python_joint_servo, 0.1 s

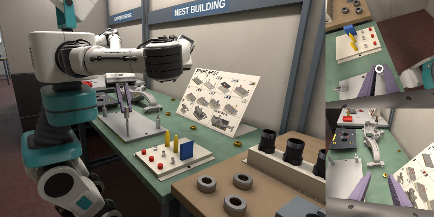R joints 95 70 -87 115 -58 49 -35, 467 -131 224, 26 76 -60, 95 -32 0, 50. L joints 106 8 -104 123 -94 36 19, 233 -159 121, -11 -59 -80, -98 18 0, 20. Torso joints 331. Base. Camera -98 -931 384, 53 79 -30, 83 -55 0
right.servo_j([1.653, 1.215, -1.527, 2.006, -1.018, 0.851, -0.608])
right.gripper.move(0.050)
left.servo_j([1.855, 0.144, -1.816, 2.151, -1.646, 0.622, 0.331])
left.gripper.move(0.020)
torso.move(0.331)
base.move(0.000, 0.000, 0.000)

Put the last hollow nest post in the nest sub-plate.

left.servo_j([1.848, 0.145, -1.824, 2.151, -1.659, 0.619, 0.334])
left.gripper.move(0.000)
